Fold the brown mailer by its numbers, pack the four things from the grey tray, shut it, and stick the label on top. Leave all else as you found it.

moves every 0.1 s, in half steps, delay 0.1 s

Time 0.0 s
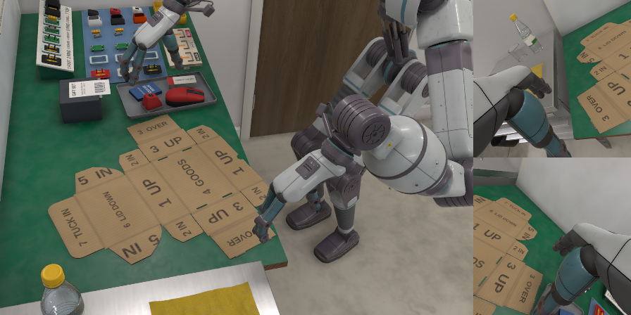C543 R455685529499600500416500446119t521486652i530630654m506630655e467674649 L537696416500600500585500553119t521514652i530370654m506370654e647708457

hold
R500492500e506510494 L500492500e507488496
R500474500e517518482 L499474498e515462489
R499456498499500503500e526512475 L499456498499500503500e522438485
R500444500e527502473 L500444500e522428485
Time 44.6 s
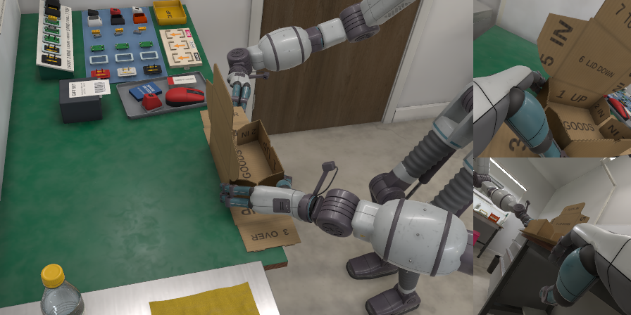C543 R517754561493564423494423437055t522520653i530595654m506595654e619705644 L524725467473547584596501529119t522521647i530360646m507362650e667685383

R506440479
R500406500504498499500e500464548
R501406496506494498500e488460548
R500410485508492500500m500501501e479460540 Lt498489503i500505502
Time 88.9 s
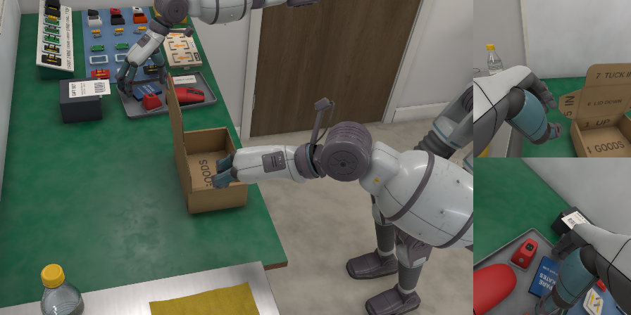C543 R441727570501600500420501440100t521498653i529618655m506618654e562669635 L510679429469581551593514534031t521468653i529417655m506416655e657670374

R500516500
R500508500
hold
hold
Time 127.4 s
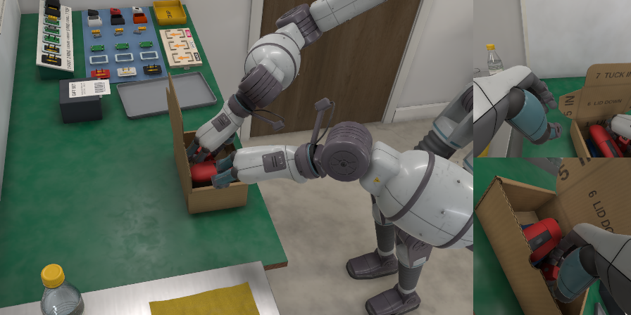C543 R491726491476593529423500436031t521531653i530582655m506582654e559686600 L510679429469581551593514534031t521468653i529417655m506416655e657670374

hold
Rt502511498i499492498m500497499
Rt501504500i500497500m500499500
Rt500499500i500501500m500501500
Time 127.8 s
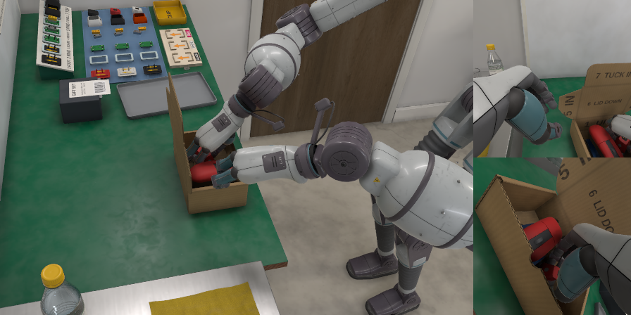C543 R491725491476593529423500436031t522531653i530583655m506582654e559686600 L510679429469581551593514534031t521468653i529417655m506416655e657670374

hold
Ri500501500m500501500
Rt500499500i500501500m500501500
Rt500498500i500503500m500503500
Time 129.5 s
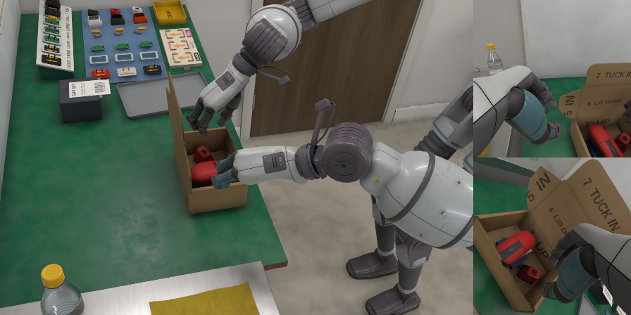C543 R495700498488598515420499440038t522528653i530587655m506587655e558680610 L510679429469580551593514534031t521467653i529417655m506416655e657670374

R505486538470510478500
R504486541471512480500
R501482544471514482500
R493476550471516482500
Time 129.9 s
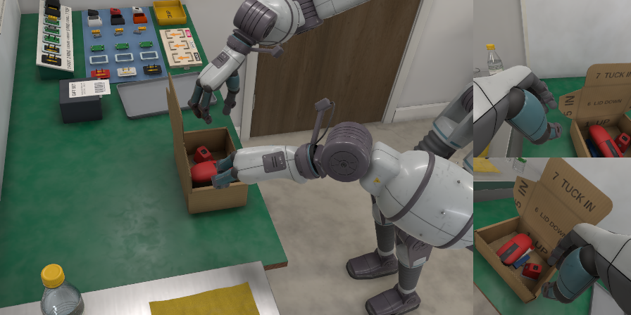C543 R497696506505599490414499449038t522528653i530587655m506587655e565683621 L510679429469580551593514534031t521468653i529417655m506416655e657670374

R484468557472520484500
R477462561474522485500
R470458566476524489500
R454452562476524489500
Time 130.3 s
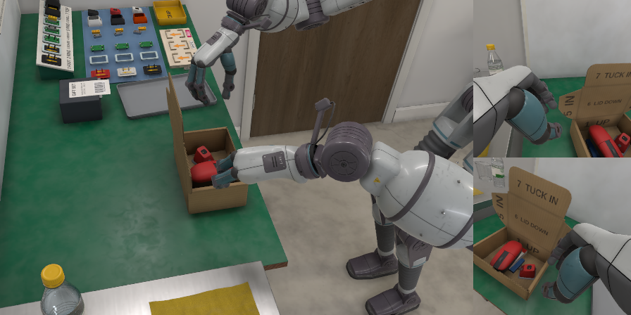C543 R494689517512595472408499461038t522528653i530587655m506587655e571683631 L510679429469580551593514534031t521468653i529417655m506416655e657670374

R438454550477522488500e501488518
R418464511482516489500e473486479
R402478474485508492500
R399486456489502493500
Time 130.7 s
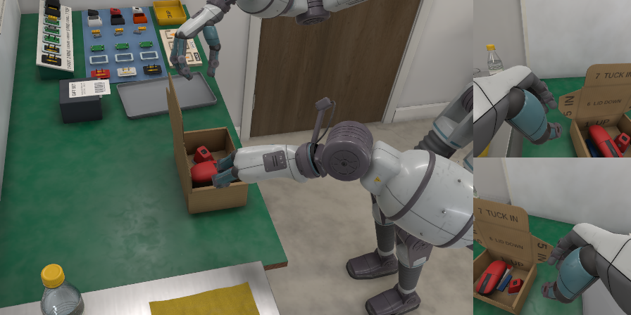C543 R479679523514588455403502474038t522528653i530587655m506587655e567681628 L510678429469581551593514534031t521468653i529417655m506416655e657670374

R407488457492500494500
R444490473495500497500
R481496491
R500498500
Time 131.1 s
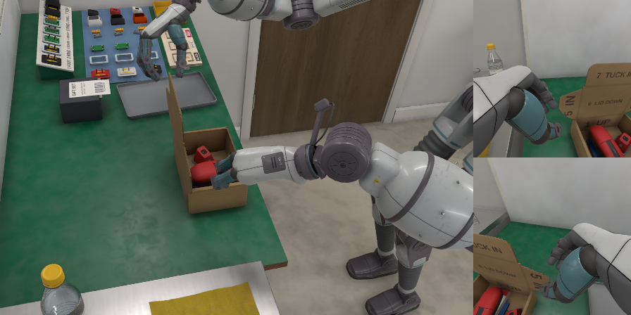C543 R463677516518585450404505474038t522528653i530587655m506587655e559678618 L509679428469581551593514534031t521467653i529417655m506416655e657670374

hold
hold
hold
R499502498
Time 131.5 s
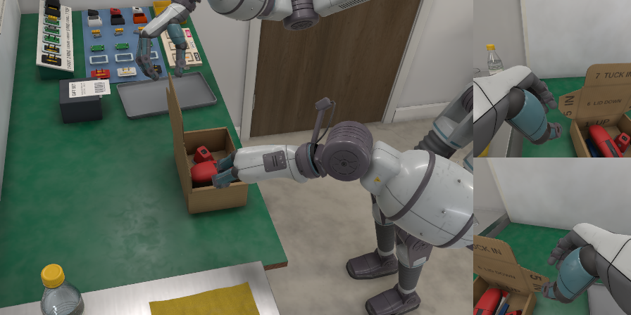C543 R464677516517585450404504474038t522528653i530587655m506587655e559678618 L510679429469581551593514534031t521468653i529417655m506416655e657670374

R499502498
hold
hold
hold
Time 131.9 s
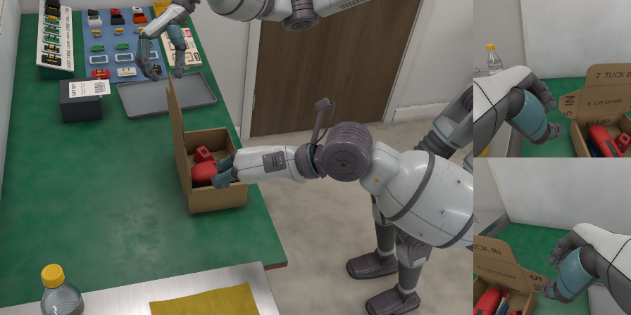C543 R463677516517585450404504474038t522528653i530587655m506587655e559678618 L510679429469581551593514534031t521468653i529417655m506416655e657670374

R499514490t500504500i500496500m500497500 L459506502508506493500
R498528480499498498500t500505499i500496499m500499499 L420510504515510487500
R495534478t500502500i500498500m500499500 L399514504517512482500
R497528484t500502500i500498500m500499500 L401514503517512482500
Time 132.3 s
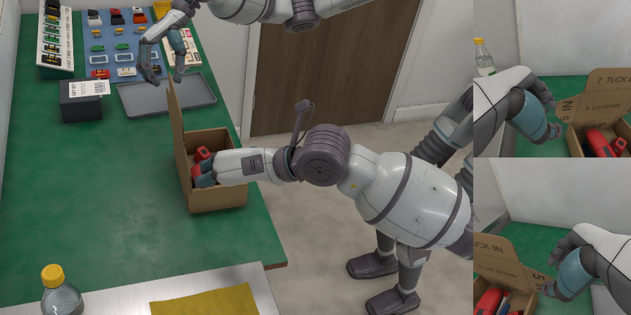C543 R463682513518585450404505473032t522532653i530584654m506585654e559680615 L497680430479578559596503529031t521468653i529417655m506416655e641671379

R503522489t500507499i500495499m500497500 L424516513515510487500
R507516489500500500500t499500500i500499500m499500500 L455524524508506493500
R509516489t500499500i500501500m500499500 L481530527
R505516490 L494528523
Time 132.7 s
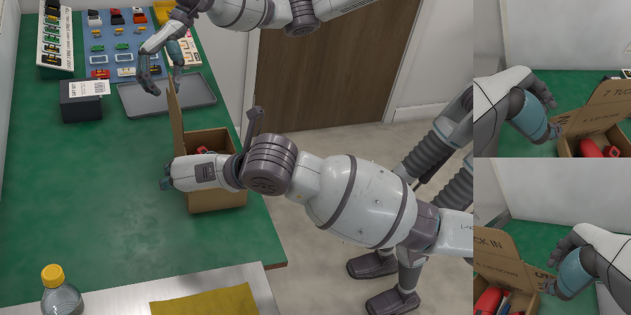C543 R464687510519585450404505473029t521533653i530582655m506584654e560682614 L485686435488574566597494523031t521468653i529417655m506416655e627673386

R503512495 L500520513
hold
R500498500
hold
L500500500
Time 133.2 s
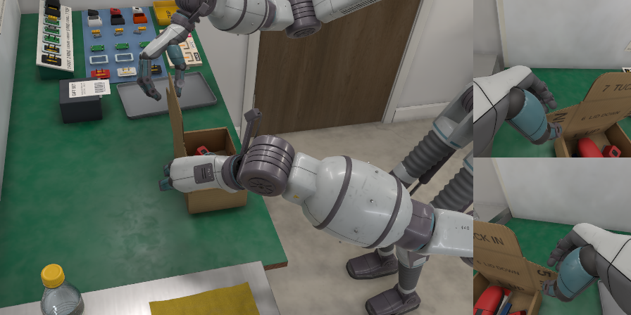C543 R464687510518585450404505473030t522533653i530583655m506583654e561683614 L485687436488574566597495524031t521468653i529417655m506416655e628674387

hold
hold
R501498502
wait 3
Rt500501500i500498500m500499500 Lt500499500i500502500m500502500
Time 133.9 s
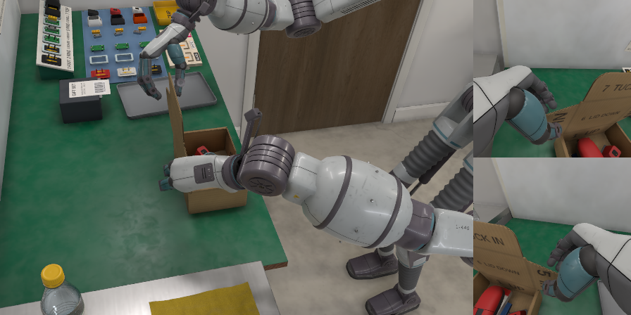C543 R464687510518585450404505473030t522533653i530583655m506583654e561683614 L485687436488574566597495524031t521468653i529417655m506416655e628674387

Rt500504500i500495500m500496500 Lt500495500i500505500m500505500
Rm500496500 Li500505500m500505500
Rt500504500i500495500m500495500 Lt500496500i500505500m500505500
Rt500504500i500495500m500495500 Lt500496500i500505500m500506500
Ri500495500m500495500 Li500505500m500506500
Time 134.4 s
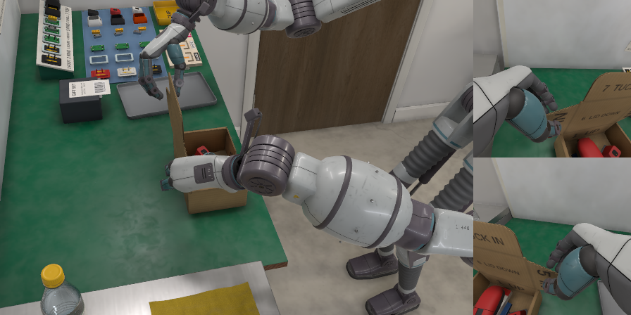C543 R464687510518585450404505473019t522538653i530576655m506577654e561683614 L485687436488574566597495524018t522462653i529423655m506423655e628674387

Rt499504500i500495500m500495500 Lt500496500i500506500m500506500
Rt499504500i500495500m500495500 Lt500496500i500506500m500506500
Rt500504500i500495500m500495500 Lt500496500i500506500m500506500
Rt500504500i500494500m499495500 Lt500496500i500506500m500506500
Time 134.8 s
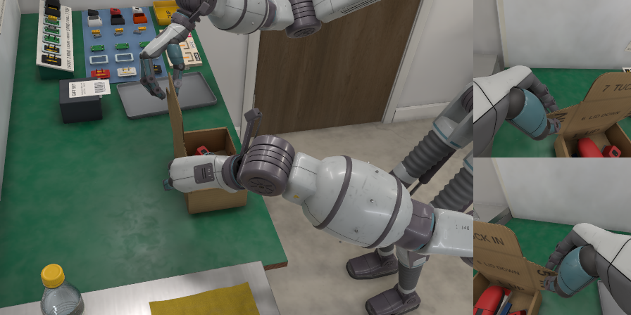C543 R464687510518585450404505473008t521542653i530570655m506571654e561683614 L485687436488574566597495524006t522457653i529430655m506431655e628674387

Rt500504500i500494500m499495500 Lt499496500i500505500m500505500
Rt500504500m500495500 Lt499496500
Rt500502500 Lt500499500
Rt501505498i500495498m500499499 Lt501494498i500505498m501503498
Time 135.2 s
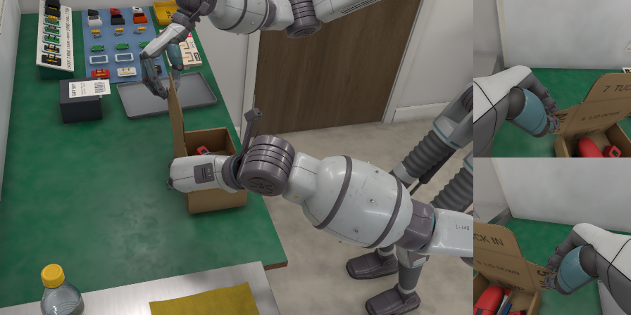C543 R464687510518585450404505473001t521545654i530566655m506566655e561682614 L485687436488574566597495524001t521455654i529434655m505434655e628674387

Rt501512496i499492496m500498498 Lt501488496i500509496m501505497
Rt502517494i499489495m500496497 Lt502484494i500511495m501506496
Rt501515495 Lm500505497
Rt502515495 Lt501484495i499511496m500506498
Lm500506498
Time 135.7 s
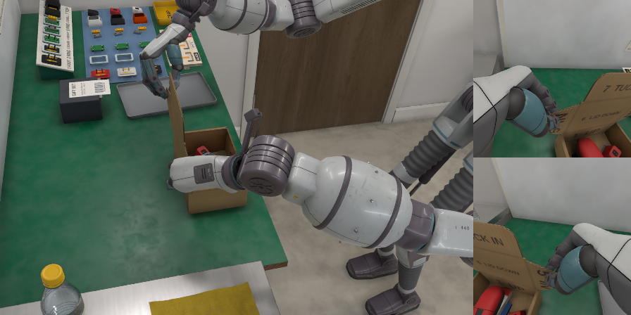C543 R464687510518585450404505473000t521547653i530565654m505566654e561683614 L485687436488574566597495524000t522454653i529436655m506435655e628674387

hold
R501498502 L502498499
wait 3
R507500502500514506500 L509500501497486505500
R518500503500528513500 L516500505497472509500e543514489
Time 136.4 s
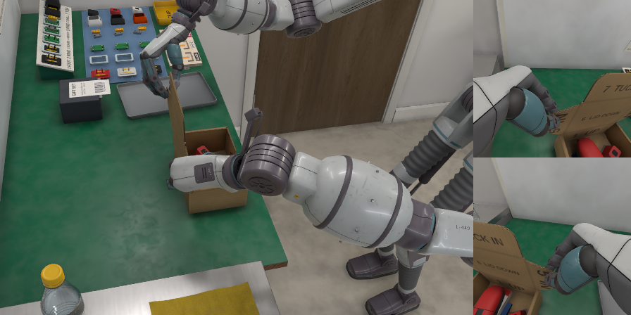C543 R464687510517585450403505474000t522547653i530565654m505566654e562684614 L485687436486574565597495525000t522454653i529436655m506435655e629675386

R525500505500532515500 L524498509495466512500
R524500503498534515500 L523498512493466513500
R521500502498534515500 L520500511493466513500
R521504500500534513500 L518502511495466510500
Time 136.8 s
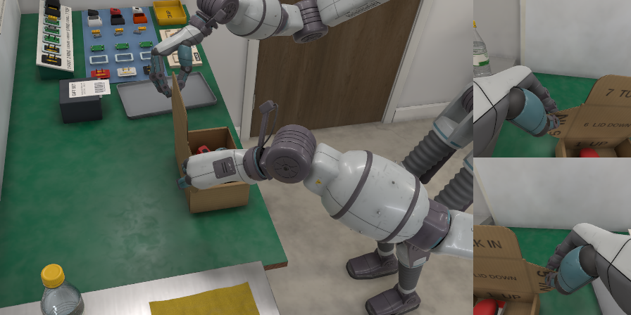C543 R469687511492585448400492502000t521547652i530564654m505567654e570691616 L489687437462575555586506551000t521454653i529436655m506435655e639681387

R522502497499534509500 L517502514497466509500
R522500495497534505500 L517500516498466507500
R523500493497534499500m501493497e513526460 L516500518501466502500
R522502489498534492500e504520451 L513500521505466496500t503485495i500510496m501508496
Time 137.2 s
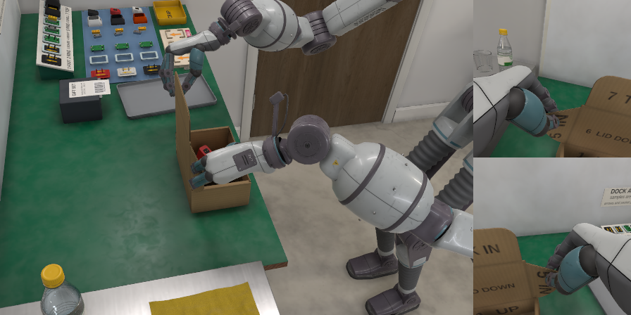C543 R472687511476584451404489527000t520547652i530565654m505568654e576699610 L492687439446573542570511571000t521453653i529436655m506434656e641691395

R519502488498534488500e499518442 L511502524508466493500
R521502485498534488500e498516438 L512502526510466493500e471530549
R521500485496534489500e498512438 L513502523510466491500
R521500485496534487500e497510436 L513500523510466491500
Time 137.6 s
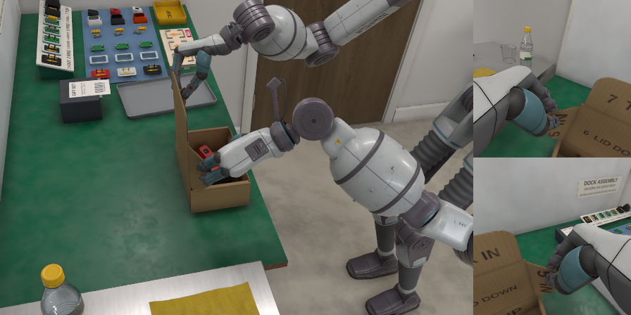C543 R476687510471584455414497551000t521547652i530565654m506567654e576702599 L495687443441574533550502586000t521453653i530435655m506435655e637698405

R518500484491532486500e499510435 L508500525513468494500
R516502483487530485500e501510435 L504502526517470495500
R514502483485530484500e501510437 L504502526521470494500
R513502481485528484500e500506439 L504502528521470494500
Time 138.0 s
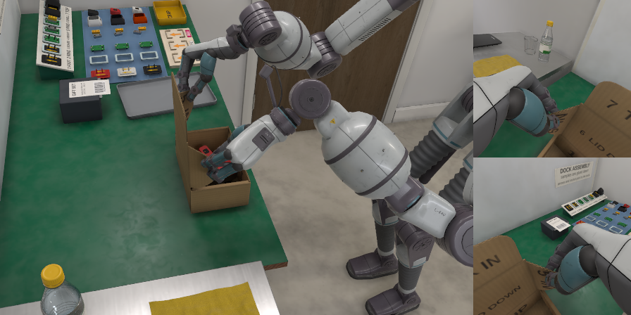C543 R479687507468583454428511569000t521547653i530565654m506566654e576705586 L497687447437572527529489595000t522454653i530435655m506435655e630703417

R515502481485528486500e498500453 L503502529520472498500
R515502481484530488500e501500456 L503504529519472500500
R515504481482530491500e510508451 L501504529518470505500
R512504479481530493500e517512447 L501506529517470507500
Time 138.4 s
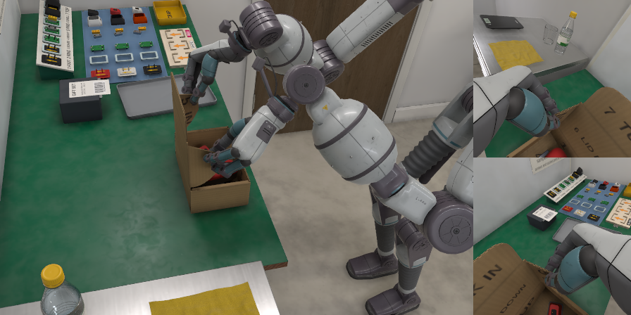C543 R482687504464580452447525581000t521546653i530565654m506566654e577706576 L497687452430568523508475597000t522455653i530435655m506435654e626707429

R514504477482530495500m500496499 L506510525512478513500t503483494m500506497
R514506477481528500500 L513516521506486519500
R521516487485514513500 L524524516499496525500
R530522501487500527500 L529528512495504531500
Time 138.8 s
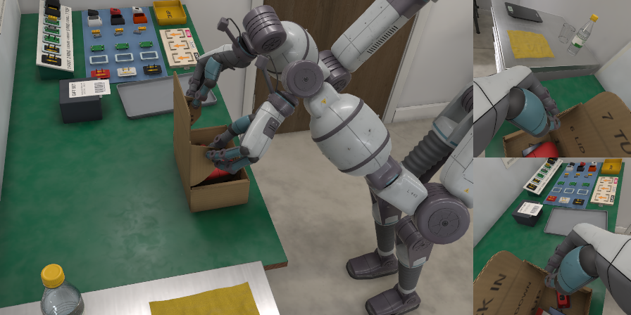C543 R484688501453572450461534586001t521544653i530565654m506567654e584710569 L500689454420557516499472596000t522456654i530436655m506435654e632713435

R534526508489494533500e573546566 L529534512492508534500
R532528509489492533500e575540573 L526536511492508536500
R527532506490492535500e577534574 L523538507492508534500
R526534502490492535500e577530574 L521540508489506533500
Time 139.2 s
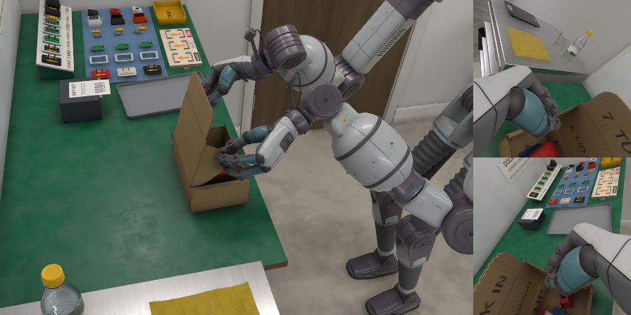C543 R490693504438556444451528582001t521544653i530565654m506566654e600718584 L506694455408537515509480598000t522456654i530436654m506435654e652718432

R525536505492490534500e572522576 L518540509486496529500
R519538507492488536500e567516576 L514538510484486524500
R515538508494486535500e563508575 L509536510482482522500
R514536506495486533500e554504567 L509534508481482520500t502481494i500509497m500505499
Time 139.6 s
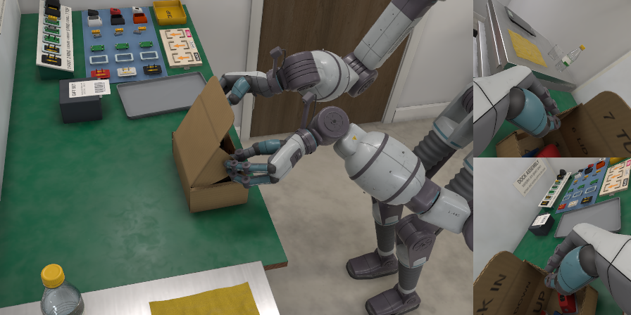C543 R494700506430536438439516578001t521544653i530565654m506566654e614722599 L509700456402520504503494600000t522455653i530436654m506436654e662722438

R511522501498490520500 L506522505490490514500
hold
R503502495t503518494i500491497 L496502501500500500500
hold
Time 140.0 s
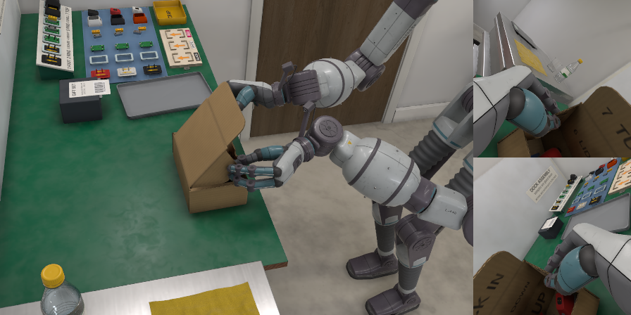C543 R495702506429530436436511576001t521544653i530565654m506566654e618722604 L510702456401514498498499600000t522454653i530435655m506435655e663723441

hold
hold
R501504496
Rt501509497i499495498m500498499
Rt499500500i500499500m500499500
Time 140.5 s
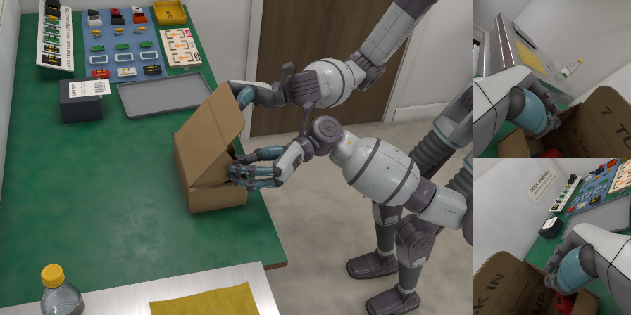C543 R495702506429529436436511576001t521544653i530565655m506566654e618722604 L510702456401514498498499600000t523454653i530435655m506435655e663723441

Rt500499500i500501500m500501500
hold
Rt500500499i500501500m500502500
R499504498500498500500i500501500m500502500
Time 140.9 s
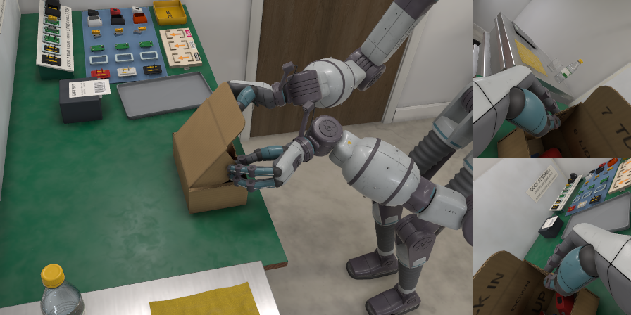C543 R496702506430529435435511575005t521542654i530567655m506568654e618722604 L510702456401514498498499600000t523454653i530435655m506435655e663723441

Rt500496500i500505500m500506500 Lt502483494i499511496m501506497
Rt500492500i500516500m500510500
Rt500490500i500520500m500512500
Rt500490500i499516499m500512500
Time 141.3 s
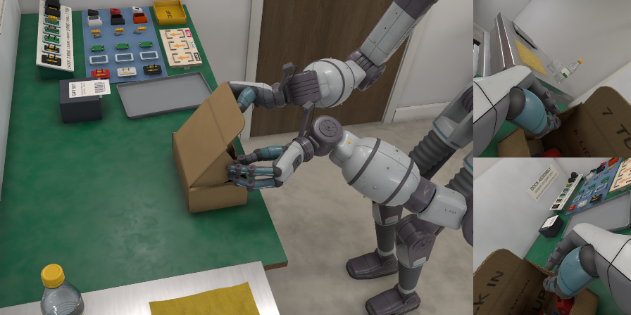C543 R496702505430529435435511575023t521535653i530581655m506577654e618722604 L510702456401514498498499600000t523454653i530436655m506435655e663723441

Rt500490500m500511500
Rt500490500i500505500m500510500
Rt500494500
Rt500498500
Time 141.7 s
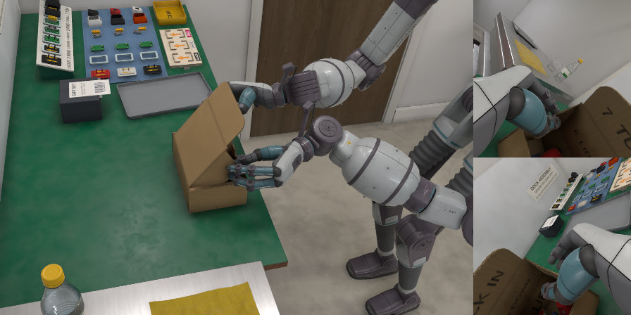C543 R496702505430529435435511575046t521524653i530590655m506590654e618722604 L510702456401514498498499600000t523454653i530436655m506435655e663723441

hold
hold
R505496509
R518492524500496500500
R527482540502492499500e510486560
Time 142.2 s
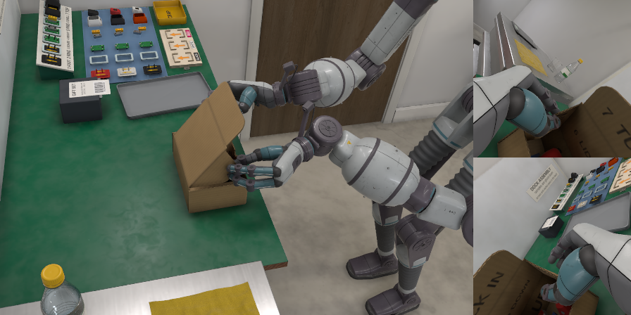C543 R498701509431530433433511574046t521524653i530591655m506591654e619722607 L510702456401514498498499600000t523454653i530436655m506435655e663723441

R532470551507490496500e499476578
R521462548515486493500e473462584
R499456538520478492500
R482454531524474489500
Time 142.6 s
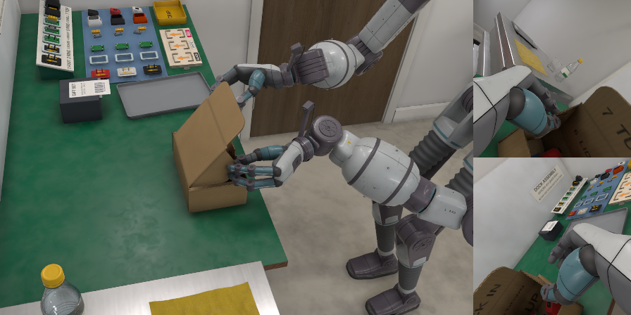C543 R502694517440538430427507567046t521524653i530591655m506591654e614714624 L510702456401514498498499600000t523454653i530436655m506435655e663723441

R477456528526474488500
R479454527526474488500
R480452525526474490500e418418565
R482450516526474490500
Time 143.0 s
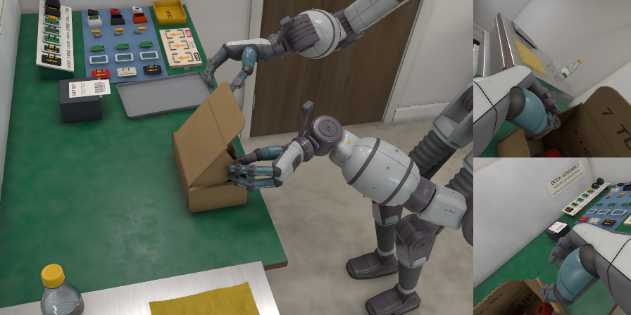C543 R498685523457556429416502554046t521524653i530591655m506591654e597699639 L510702457401514498498499600000t523454653i530436655m506435655e663723441

R484446501527474487500
R490440474526474488500
R496436440522476489500e402452455
R502436418520478490500e399462424
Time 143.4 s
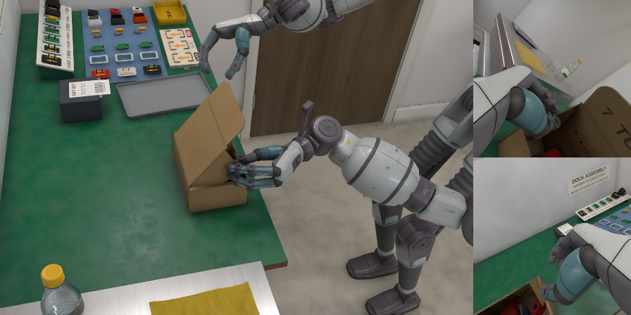C543 R497671516477573435407502536046t521524653i530591655m506591654e578686637 L510702457401514498498499600000t523454653i530436655m506435655e663723441

R501434410520480492500e400464407
R503448407520480492500e409464401
R498466404522478491500e417462400
R494490406524476490500e431462404
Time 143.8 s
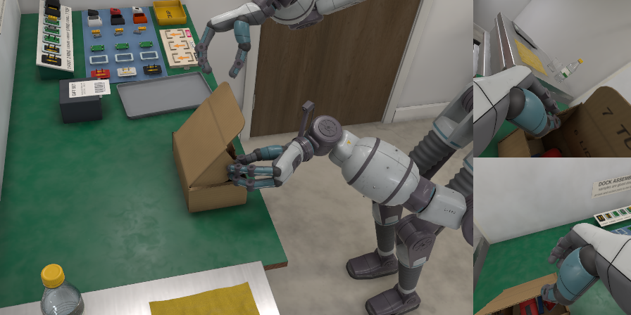C543 R498663498489582444403503523046t521524653i530591655m506591654e558678616 L510702457401514498498499600000t523455653i530436655m506435655e663723441

R492508413524474490500e444464413
R490520419524474489500e454466420
R489522424524476489500
R488520422524476490500
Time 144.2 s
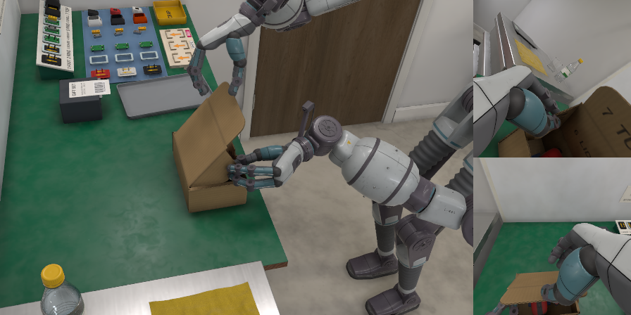C543 R496666481506591460401509506046t521524653i530591655m506591654e547670598 L510702457401514498498499600000t523455653i530436655m506435655e663723441

R487520418524474490500
R497526428522478491500
R514536450517484493500
R528542477510490497500
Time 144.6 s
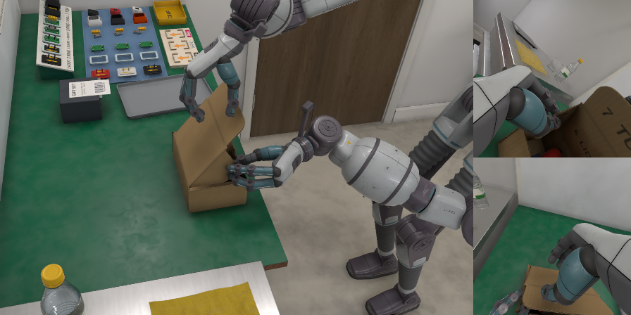C543 R498674466519596479402518491046t521524653i530591655m506591654e542665581 L510702456401514498498499600000t523455653i530436655m506436655e663723441

R534536502e510516512
R533534513499500504500
R529538512495500512500
R521538508494500521500 L499498498501502502500
